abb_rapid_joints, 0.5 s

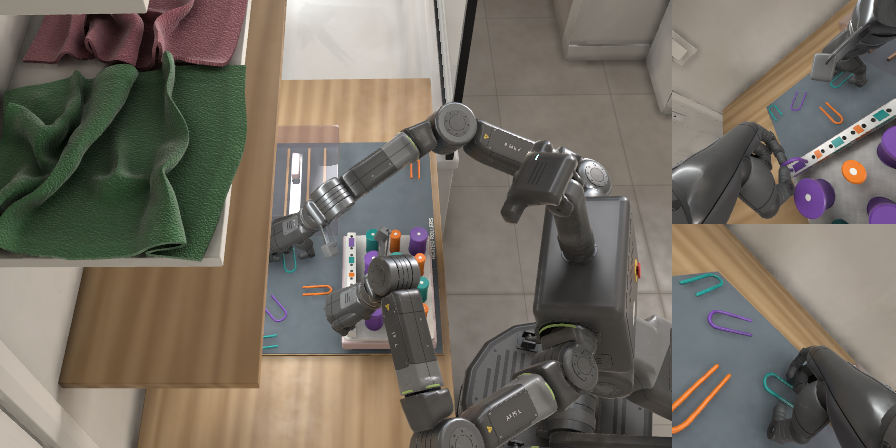R joints 133 2 -109 60 -85 58 -142, 704 60 856, 1 -3 -100, 93 36 0, 24, tips 17 20 106, 17 74 107, 6 44 75, -10 40 66, -21 39 59. L joints 141 50 -88 108 90 -99 71, 524 216 947, -13 -5 -99, -96 -25 14, 0, tips 18 -37 105, 20 -53 108, 7 -45 63, -10 -43 56, -22 -41 51. Torso joints 85. Base. Camera 345 879 2328, 16 -53 -83, -97 -24 -3
T_ROB_R: MoveAbsJ [132.6,2.4,-108.7,59.8,-85.0,57.6,-141.7], vmax, fine, tool0;
T_ROB_R: g_MoveTo 23.9;
T_ROB_R: Set_thumb [16.5,19.8,106.4];
T_ROB_R: Set_index [16.5,73.8,107.2];
T_ROB_R: Set_middle [6.2,43.6,74.8];
T_ROB_R: Set_ring [-9.8,40.2,66.4];
T_ROB_R: Set_little [-20.9,39.2,59.3];
T_ROB_L: MoveAbsJ [140.9,49.6,-87.5,108.1,89.9,-99.4,71.2], vmax, fine, tool0;
T_ROB_L: g_MoveTo 0.0;
T_ROB_L: Set_thumb [17.8,-37.4,105.3];
T_ROB_L: Set_index [19.7,-52.5,107.6];
T_ROB_L: Set_middle [6.5,-44.5,63.0];
T_ROB_L: Set_ring [-10.0,-42.9,55.9];
T_ROB_L: Set_little [-21.9,-41.4,50.8];
Set_torso [85.2];
Set_base [0.0,0.0,0.0];

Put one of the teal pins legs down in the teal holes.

T_ROB_R: MoveAbsJ [132.3,2.3,-108.9,59.7,-85.2,57.3,-141.6], vmax, fine, tool0;
T_ROB_R: g_MoveTo 0.0;
T_ROB_R: Set_thumb [17.5,32.2,106.5];
T_ROB_R: Set_index [17.1,63.0,107.7];
T_ROB_R: Set_middle [5.5,43.7,74.0];
T_ROB_R: Set_ring [-9.3,40.4,66.0];
T_ROB_R: Set_little [-21.2,39.2,59.3];
T_ROB_L: Set_thumb [18.8,-42.0,103.2];
T_ROB_L: Set_index [20.5,-47.8,105.1];
T_ROB_L: Set_middle [6.5,-44.6,62.9];
T_ROB_L: Set_ring [-10.4,-42.3,56.2];
T_ROB_L: Set_little [-21.4,-41.0,51.1];
Set_base [-0.1,0.0,0.0];
